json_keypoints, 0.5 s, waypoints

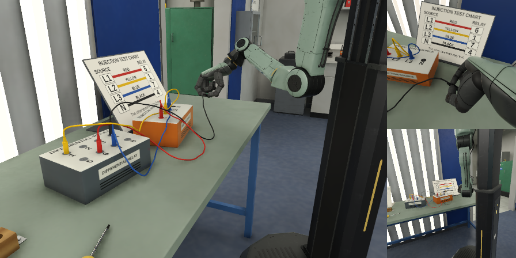R 380 -299 100, 21 37 -90, 85 -52 -1, 0, tips 22 45 126, 24 69 129, 8 54 76, -14 52 67. Base. Camera 584 905 400, -11 -93 -34, -99 12 0
{"arm": {"points": [354.6, -344.1, 207.8, 371.7, -293.9, 99.7, 388.8, -304.3, 99.4], "thumb": [22.3, 45.3, 126.0], "index": [24.5, 69.4, 128.9], "middle": [7.8, 53.7, 76.0], "ring": [-14.2, 52.1, 67.3]}, "base": [0.0, 0.0, 0.000]}

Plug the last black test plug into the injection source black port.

{"arm": {"points": [482.4, -330.5, 219.4, 507.8, -243.9, 139.7, 526.0, -252.1, 139.1], "thumb": [24.7, 60.4, 117.9], "index": [28.5, 52.0, 117.7], "middle": [7.8, 52.4, 77.0], "ring": [-13.8, 51.4, 67.4]}}
